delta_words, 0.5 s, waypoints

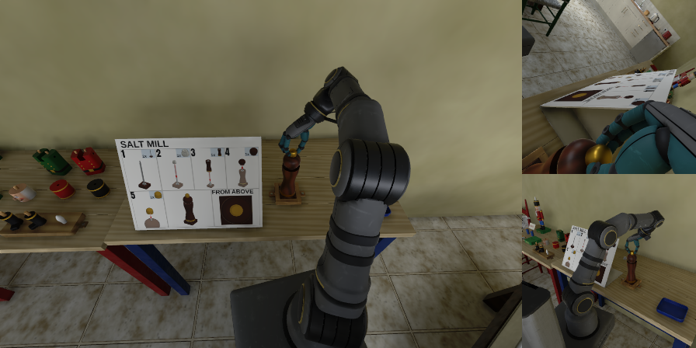R 98 427 481, 1 100 1, -97 1 -23, 18, tips 13 23 104, 20 54 105, 6 55 105. Base. Camera 1446, 0 74 67, 100 0 0

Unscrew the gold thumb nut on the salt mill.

R right 0 tipnear 1 ccw 16 open 5t500497500i500503500m500503500 B500500500
